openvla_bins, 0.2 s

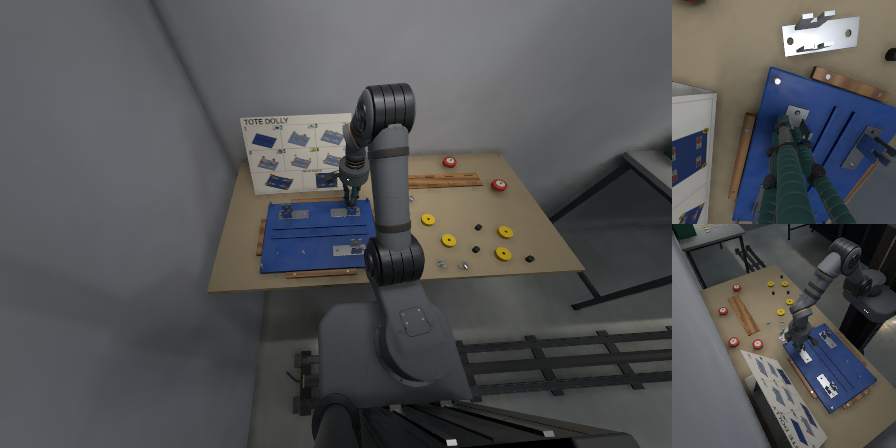R 60 -81 879, 0 58 81, 89 37 -26, 20. Base. Camera 734, 0 -56 -83

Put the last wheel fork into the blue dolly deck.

128 120 116 128 128 128 39 128 128 128
